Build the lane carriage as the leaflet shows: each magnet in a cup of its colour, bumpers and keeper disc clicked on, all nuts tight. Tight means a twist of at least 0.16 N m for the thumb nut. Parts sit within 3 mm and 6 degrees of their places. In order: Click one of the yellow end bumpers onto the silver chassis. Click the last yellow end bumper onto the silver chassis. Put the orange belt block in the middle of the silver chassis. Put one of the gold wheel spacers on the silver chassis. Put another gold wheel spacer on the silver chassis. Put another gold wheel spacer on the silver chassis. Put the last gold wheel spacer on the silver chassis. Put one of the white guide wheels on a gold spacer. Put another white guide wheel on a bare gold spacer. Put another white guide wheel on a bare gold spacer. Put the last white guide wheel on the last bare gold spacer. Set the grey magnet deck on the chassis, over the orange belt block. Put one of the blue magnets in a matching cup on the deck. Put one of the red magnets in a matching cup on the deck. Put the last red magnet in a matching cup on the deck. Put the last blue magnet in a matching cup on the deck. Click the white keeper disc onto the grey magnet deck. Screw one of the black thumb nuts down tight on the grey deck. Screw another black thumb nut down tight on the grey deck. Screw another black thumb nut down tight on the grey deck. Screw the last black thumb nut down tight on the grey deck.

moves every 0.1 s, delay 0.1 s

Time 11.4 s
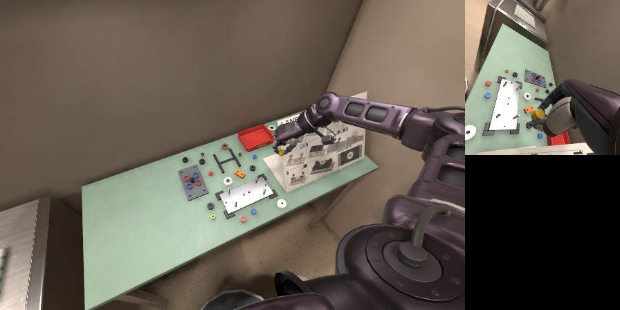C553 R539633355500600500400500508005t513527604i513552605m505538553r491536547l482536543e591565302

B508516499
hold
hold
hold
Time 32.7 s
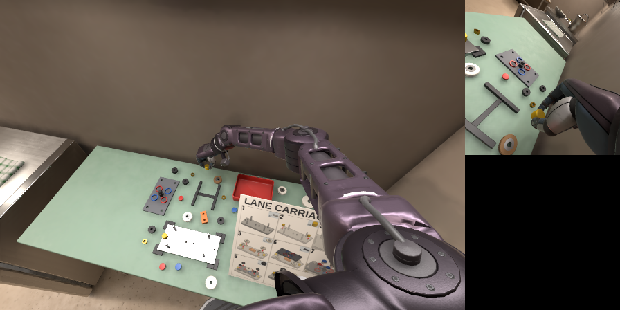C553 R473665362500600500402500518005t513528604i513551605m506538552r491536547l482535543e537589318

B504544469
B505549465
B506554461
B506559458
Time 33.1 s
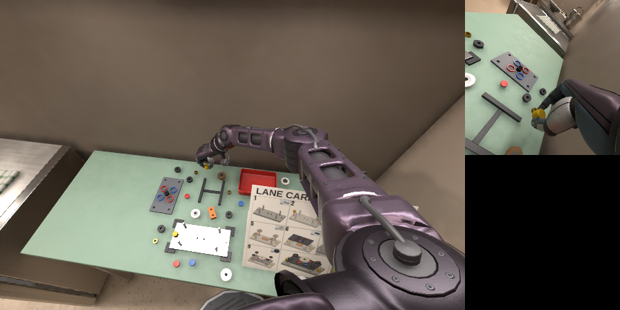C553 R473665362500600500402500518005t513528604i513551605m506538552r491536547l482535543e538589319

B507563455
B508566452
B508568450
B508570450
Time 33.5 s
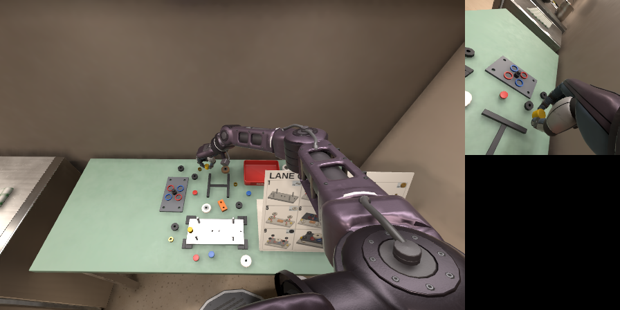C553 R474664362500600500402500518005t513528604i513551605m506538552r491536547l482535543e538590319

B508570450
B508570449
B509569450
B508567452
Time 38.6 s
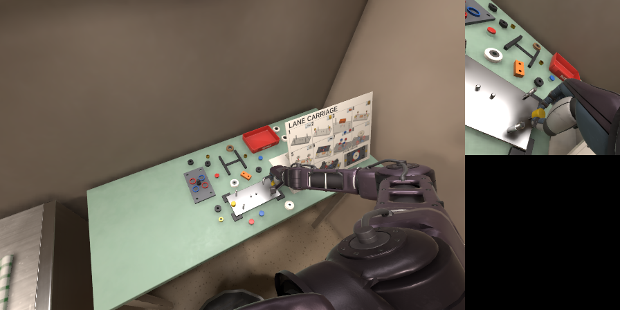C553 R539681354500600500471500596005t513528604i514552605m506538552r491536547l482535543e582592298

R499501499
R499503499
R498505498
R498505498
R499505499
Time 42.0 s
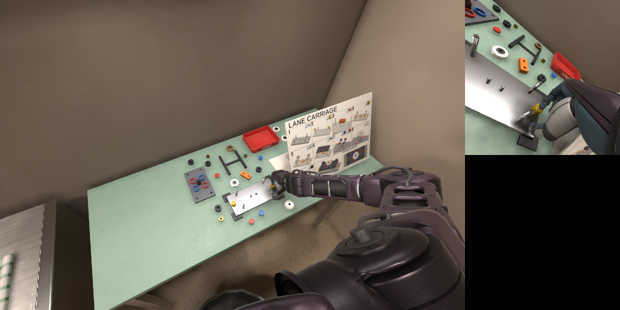C552 R540683351499600502471498596017t513519604i512559604m506537562r491534555l482533549e584593296

hold
R500509498498500499500i500504501
R500501498t499497501i500506502
R500487498i501507502
R498473500499503499500t500498500i501506501
R496463501499507499500i500500499
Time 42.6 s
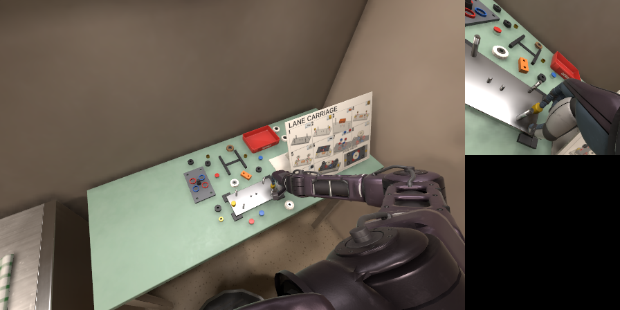C553 R540679349500600501471499596022t512516605i513565606m506537562r491534555l482533549e586589295

R491465504500512500500i499498499
R485473509500516500500e496494509
R480484513500519500500i500499500
R477491516500520500500
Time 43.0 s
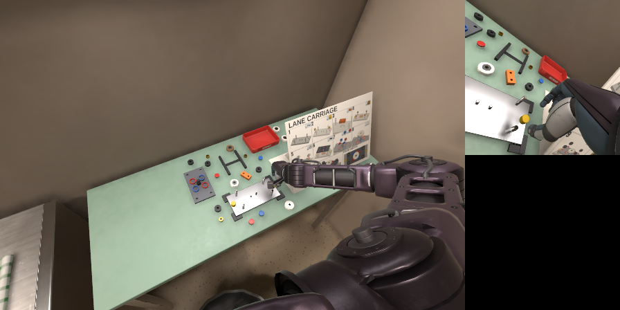C553 R536667352500600501489499599022t513516604i512564605m506537562r491534555l482533549e585586298

R475495517500519500500i500499500
R475497517500519500500
R475499516500519500500
R475501516500520500500
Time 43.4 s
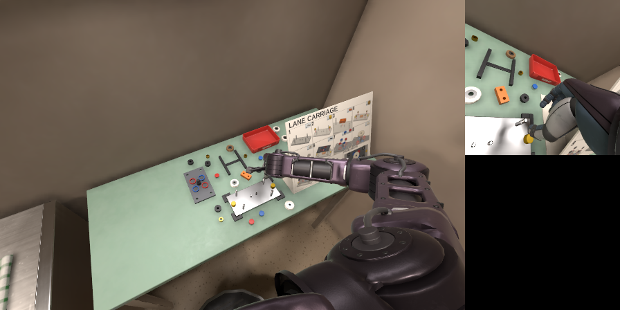C553 R527665359500600500516500599021t513516604i512563605m506537562r491534555l482533549e574594302

R475503516500519499500
R476505516500519499500
R478509515501519500500
R481515513501520500500
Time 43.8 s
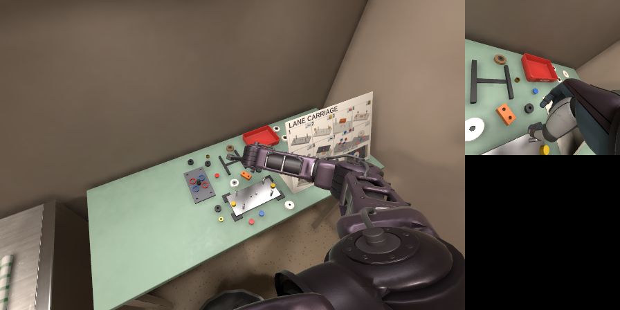C553 R517667365500600499542501591021t513516604i512563605m506537562r491534555l482533549e558602306

R487525508501516500500
R493535503501509499500
R498537499500504499500
R500532498500501500500
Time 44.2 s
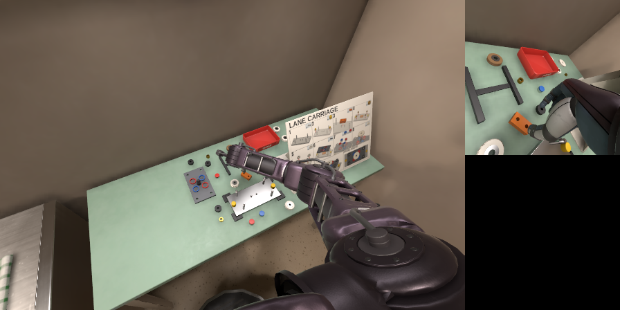C553 R513676369500600500558500581021t513516604i512563605m506537562r491534555l482533549e546606306

R500524499
R500517499
R500510499
hold
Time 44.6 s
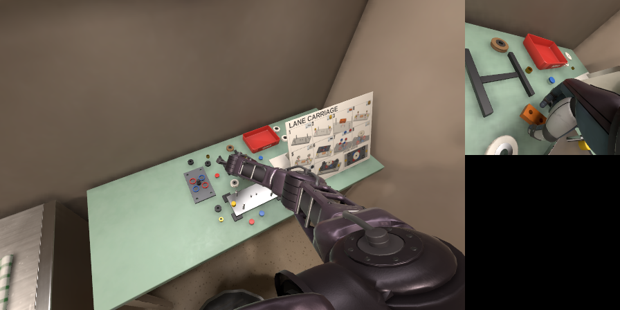C553 R513687369500600500559500581021t513516604i512563605m506537562r491534555l482533549e538610304

R500501499
hold
hold
R498499499t500505500i500495500l501499501
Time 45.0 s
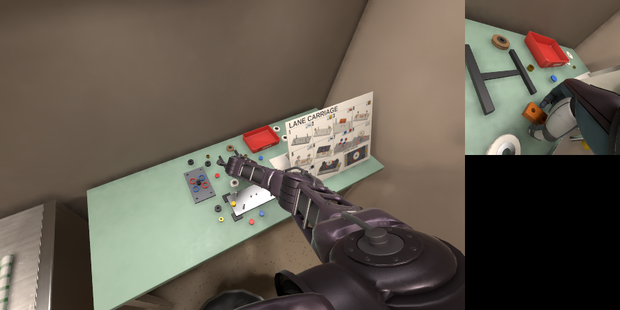C553 R513689368500600500559500581021t513516604i512563605m506537562r491534555l482533549e537610304

R497499499501501500500
Ri500495500
Rt500504500i500495500
Rt500504500i500495500
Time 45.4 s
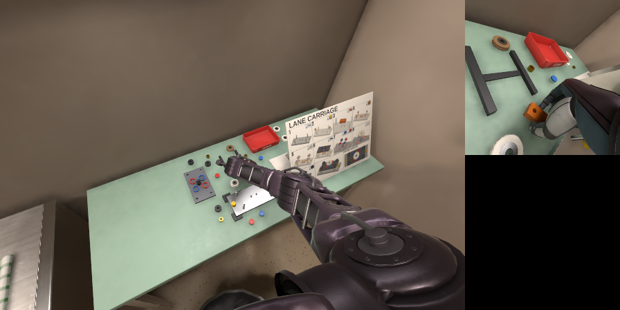C553 R513688368500600501560500580013t513521604i513557605m506537562r491534556l482533550e537610304

Rt500504500i501495500
Rt500499500i500499500
Rt500505499i501494499r500500499l500500499
Rt500510497i501489496m500500497r500500498l500500498
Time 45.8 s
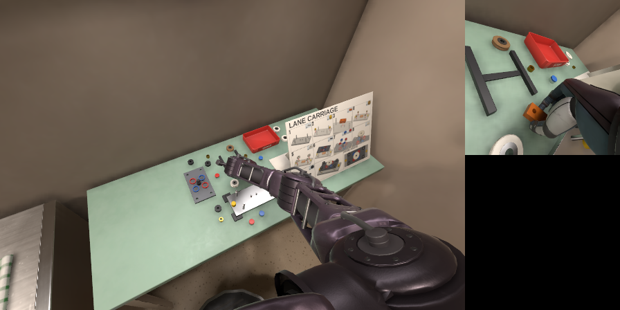C553 R512688368500600501560500580011t513522605i513555606m506537562r491534556l482533550e537610304

R499497499t501514496i502487495r500500497e502496503
R499483499i502488496l501500498
R500468499t501514496i502488496m500500497r500500498l501501498
R501459498500497500500r500500498
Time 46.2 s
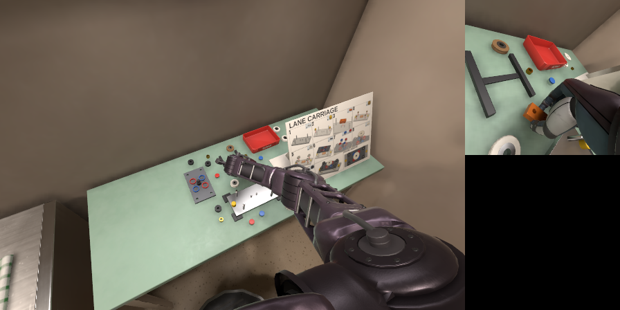C553 R512683368500600501560499580009t513523604i513553605m506537559r491534553l483533547e542608306

R500456497499493500500i502487496m500500497r500500498l500500498
R501465494499488500500
R502475490500483500500m500500497r500500498l500500498
R503485485500480500500
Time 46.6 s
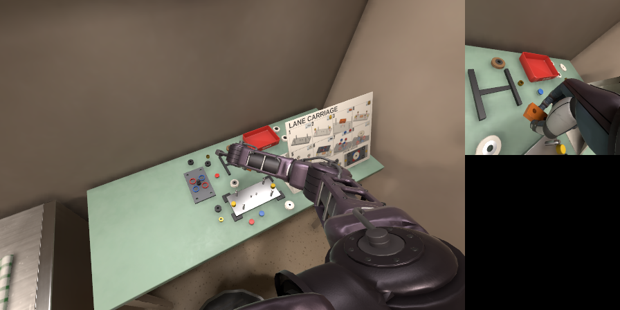C553 R513669366500600501547500588009t513524604i513553605m506537556r492533550l482533545e554603307

R504489482500479500500t502513496m500500498r500501498l500501498
R505494480499479500500e530487495
R505496479499480500500m500501498r500501498e528486495
R505498479500480500500
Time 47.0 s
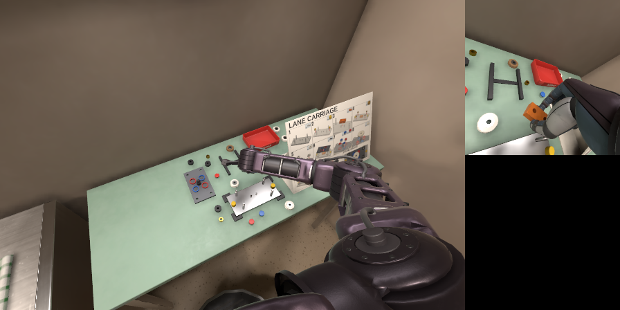C553 R515666360500600500523500597009t513524604i513553605m506537554r492534549l482534544e564600305

R504500478500480500500
R504501479500480500500
R505503479499480500500
R505505480499479500500
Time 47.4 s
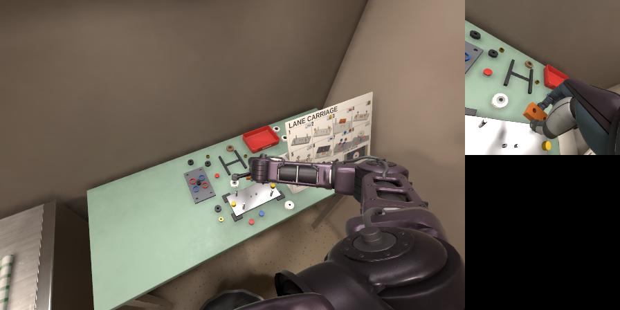C553 R517666351500600500491500600009t514524604i513553605m506538552r492535548l482534543e575594301

R504508481500479500500
R503511485500480500500
R503516488500481500500
R502522493500485500500
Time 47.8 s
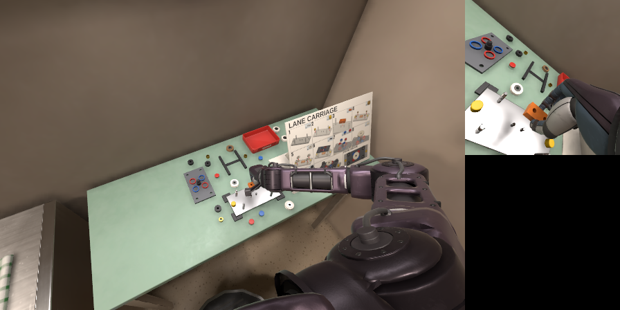C553 R519670345501600500467500594009t514524604i513553605m506538552r492535548l482534543e580592299

R500526497500490500500
R499525499
R499521499
R499512499500500500500
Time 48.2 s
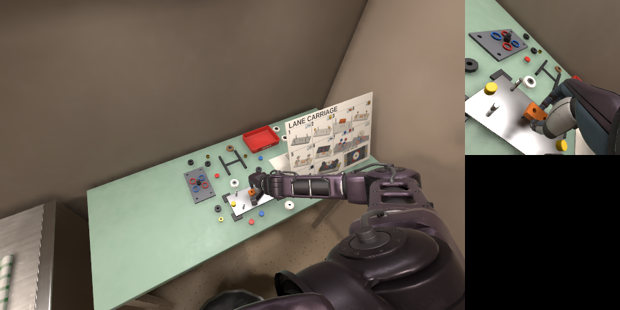C553 R519681344501600500455500589009t514524604i513553605m506538552r492535548l482534543e577596298

R499505499
hold
hold
hold
R499499499501499501500
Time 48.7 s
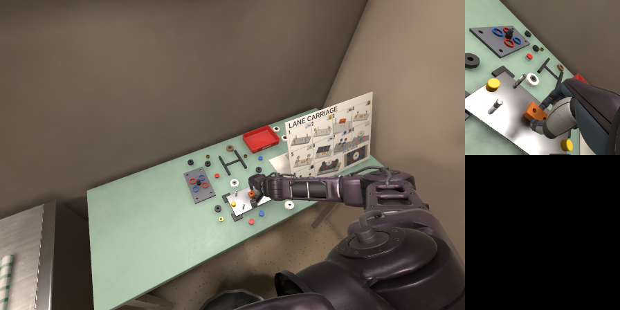C553 R519682344501600500455500589009t514524604i513553605m506538552r492535548l482534543e577597298

R499500500
R500502500501499501500
R500504500
R499505499501500500500
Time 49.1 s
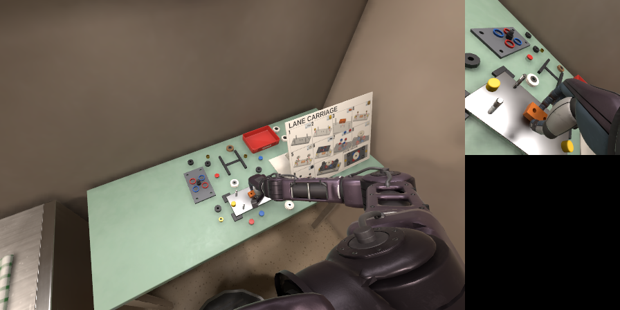C553 R519683344499600501454499589009t514524604i513553605m506538552r492535548l482534543e577598297

R499505499t500513497r500501499l500501499
R499505499
R500505500
R500504500
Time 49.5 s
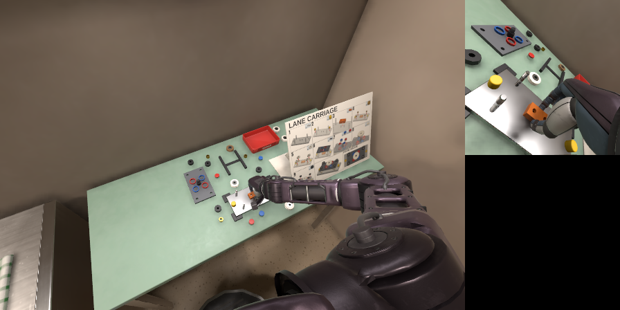C553 R519685344499600502454498589009t513524604i513553605m506538552r492535547l482535542e576600296

hold
hold
R499500499
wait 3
R499500499500499500500t500507498i501493498
Rt501500500i500499500
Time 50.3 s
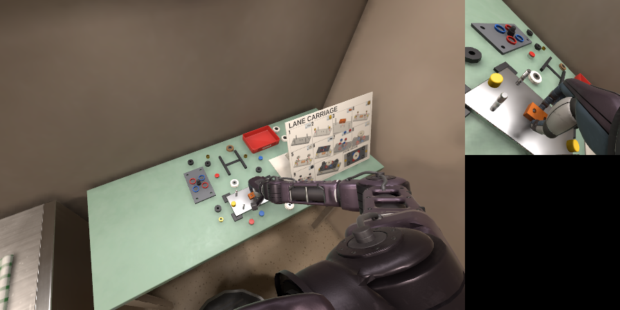C553 R519686344499600502454498589009t513524604i513553605m506538552r492535547l482535542e576600296

R500499500500499500500t500498500i500502500
Rt500496500i500504500e500496504
R499497500t500496500i500504500
R499494500t500498500m500500501r500500501l500500501
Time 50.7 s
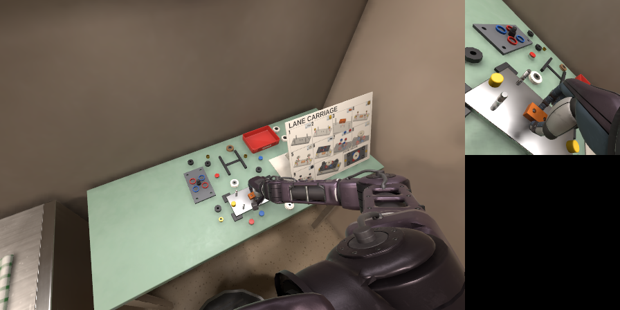C553 R519685344499600502453498588015t513520604i513557605m506538552r492535547l482535542e576599297

R499487499499500499500i500502500m500499504r500500503l501498502
R499480499498500499500m500499505r500499503l501498504
R499474499m499500505r500499505l500499503
R499472499m499500505l500500505
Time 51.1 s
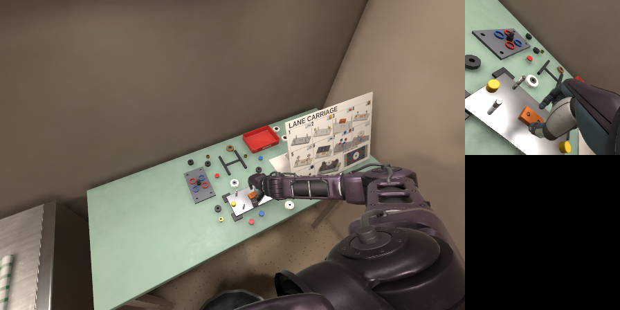C553 R519678344500600500453500588017t513519604i513559605m506537557r492534551l482533546e578594299

R500481499m500500502
R499492499m500500502r500500502
Rm500500502
Rr500500502
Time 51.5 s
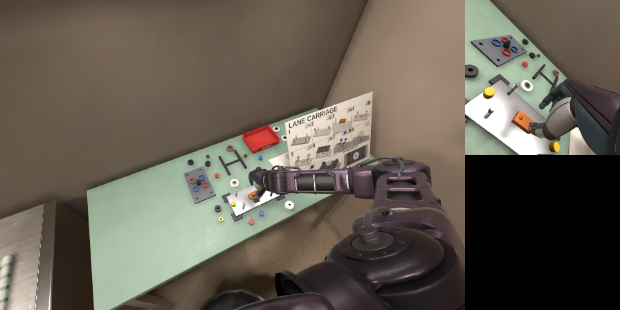C553 R519673344500600500453500588017t513519604i513560605m505537561r492534554l482533549e580591299

R499500500
Rt500499500i500502500m500500501
Rt500493501i501509501m499500510
Rt500483501i501518501m499508527
Rt500475500i504522500m499533540
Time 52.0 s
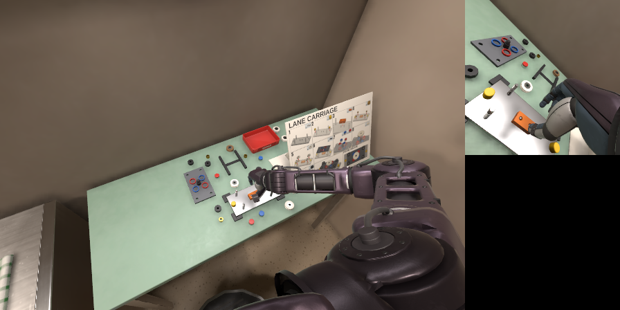C553 R519673344500600500453500588029t513512606i513570607m504537574r492534555l482533550e580591300

Rt500478498i503517498m500550531
Ri502511497m501538514
Ri504505499m501523502
hold
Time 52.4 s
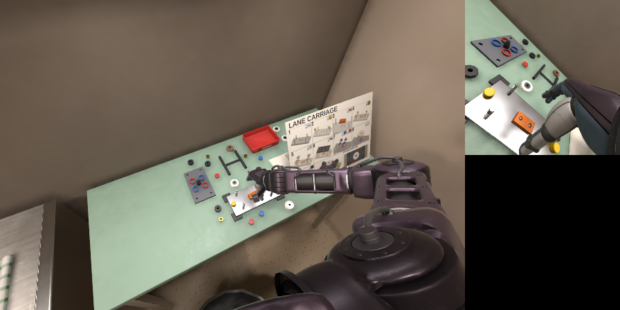C553 R519674344500600500453500588081t513491604i516585605m505583606r492534555l482533550e580591300

hold
R494497485500494500500t500511501i501488501m500489500
R488495469500488500500t500515501i500486501m500489499
R484493455500483499500t500514500i500488500m500490499
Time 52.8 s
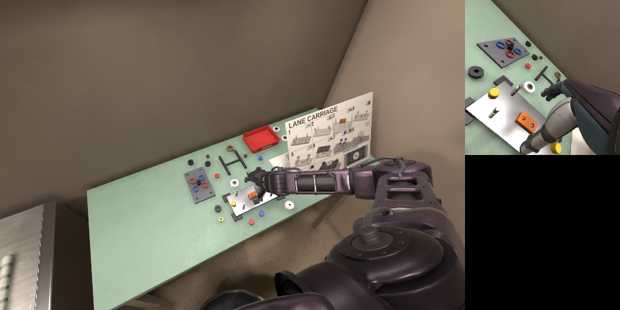C553 R517673338500600500446500584067t513500605i520578606m505580606r492534555l482533550e582591298

R482492449500481500500t500511500i500490500m500489500
R480492447500480500500t500513500i500489500m500488500
R480492447500480500500t500512500i500488500m500488500
R480492447499479500500t500505500i500495500m500490500
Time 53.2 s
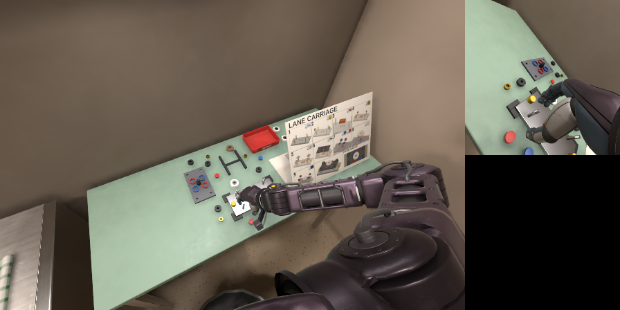C553 R510670321500600501428500569042t513513605i520566606m505568605r492534555l482533550e584590297

R480492447499479500500t500503500i500495500m500495500e499502500
R480493447499479500500t500500499i500498500m501500500e496504501
R480493449500480500500t500506499i500495499m500498499r500500499e494507501
R483493456500483500500t500501500i500498500m500498500r500499500
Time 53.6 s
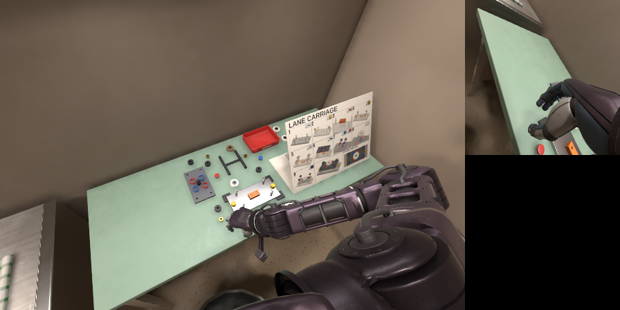C553 R503667299500600501411500546031t513517604i520560606m505562605r492534555l482533550e584592296

R486494464499486500500t500506499i500497499m500496499r500500499
R492497479499492500500t500501500i500499500m500499500r500500501
Rt500499500i500502500
Rm500501501
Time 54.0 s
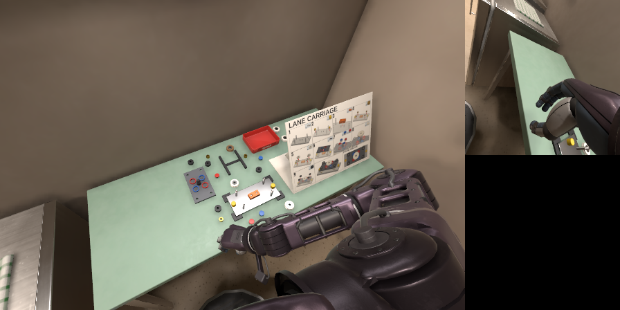C553 R499665287500600500405500530025t513521604i520558605m505559605r492534555l482533550e581595296

Rt500498501
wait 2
B501500500
B508498500
B522494500
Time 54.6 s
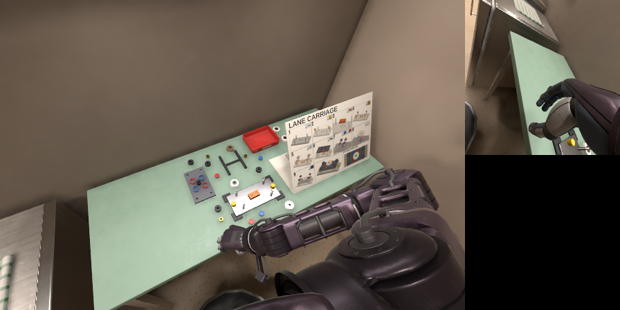C553 R499665287500600500405500531028t512519605i520560605m505560605r492534556l482533550e581595297

B536490501
B547488501
B553486501
B554486501
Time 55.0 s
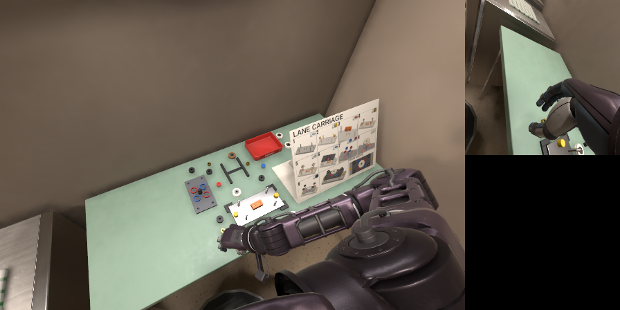C552 R499665288500600500405500531028t513519605i520560605m505560605r492534556l482533550e581595297

B550487501
B539489500
B527492500
B512497500
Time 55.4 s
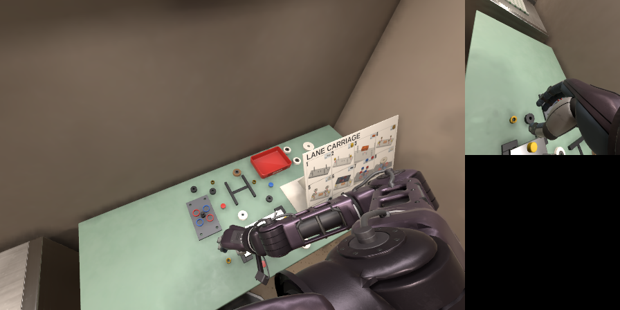C553 R499665286500600500405500531028t513519605i520560605m505560605r492534556l482533550e582595295

hold
hold
hold
hold
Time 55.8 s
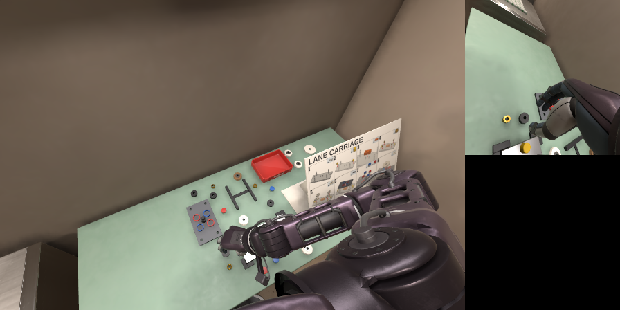C553 R499665287500600500405500531028t513519605i520560605m505560605r492534556l482533550e581595296

hold
hold
hold
hold
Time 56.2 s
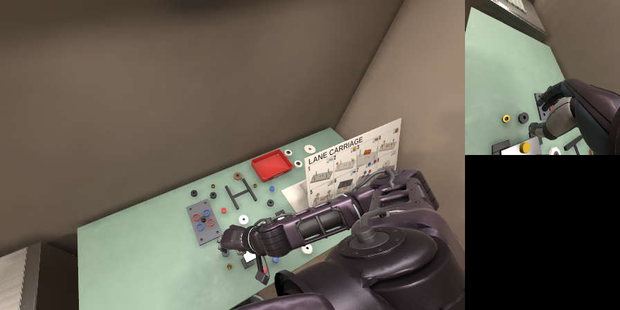C553 R499665287500600500405500531028t513519605i520560605m505560605r492534556l482533550e581595296

R496510490500498500500
R493523482500496500500
R493537483500494500500
R495544489500494500500
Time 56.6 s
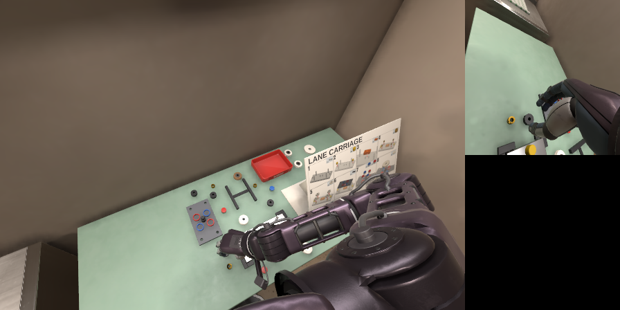C553 R498669284500600500404500528028t513519605i520560605m505560605r492534556l482533550e579598294

R498541495
R499532498
R500523500
R500516500
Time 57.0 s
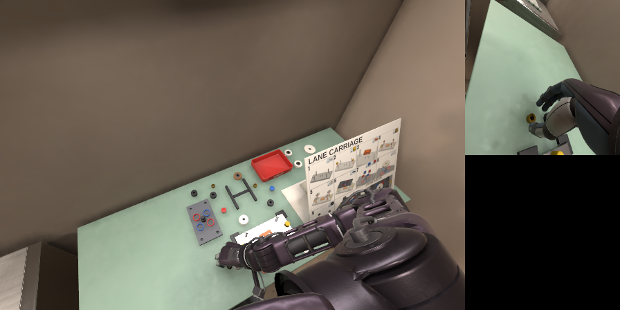C553 R497686281500600500403500523028t513519605i520560605m505560605r492534556l482533550e574607290

R499508500
R499503500
hold
hold
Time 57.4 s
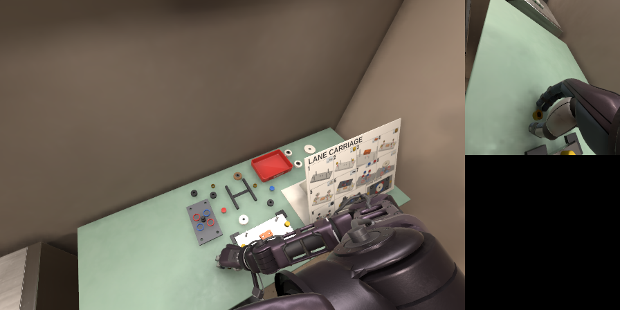C553 R497689281500600500403500523028t513519605i520560605m505560605r492534556l482533550e574608289

hold
R499500500500499500500t500506500i500496500m500495500
hold
Rt500506500i500496500m500494500
Rt500505500i500496500m500494500
Rt500505500i500496500m500494500
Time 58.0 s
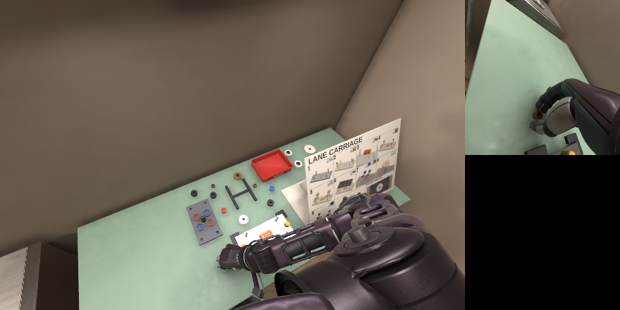C553 R497689281500600500403500522018t513524605i520556605m505555606r492534556l482533550e574608289

Rt500505500i500495500m500494500
Ri500495500m500498499
Rt500501499i500495500m500500499
Ri500495500
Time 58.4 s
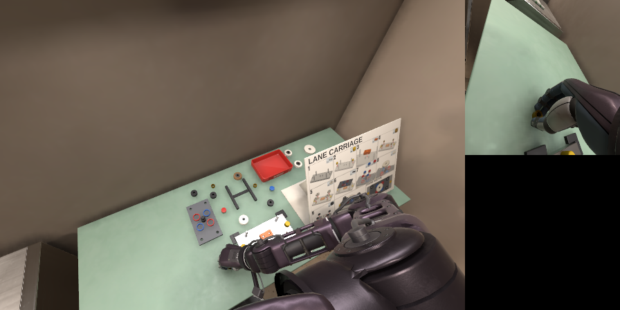C553 R497689281500600500403500522010t513528605i520550605m505550606r492534556l482533550e574608289

Rt500505499i500499500m500498499
Rt501509498i499499499m500496499r500500498l500500499
Rl500500498
Rt500506498r500500497
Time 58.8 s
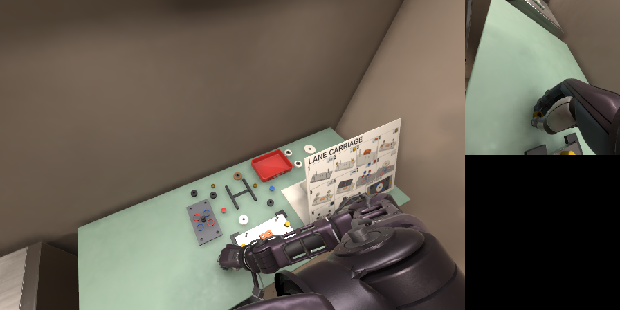C553 R497689281500600500403500522008t513529605i520549606m505551606r492534555l482533549e574608289

R499497499i500498499l500500498
R499486499r500500498
R500472500e507485511
R501460504500502499500
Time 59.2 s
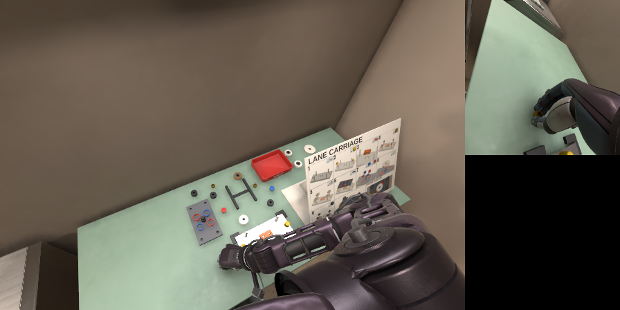C553 R497687281500600500403500522008t513529604i520549605m506551606r492534552l482533547e574607290

R504454508500504499500t500506499m499495498r500501499
R510458518500506500500t500507499l501501499
R517468530500507500500t500507498i499498499r500501499
R523483539500507500500m500495498
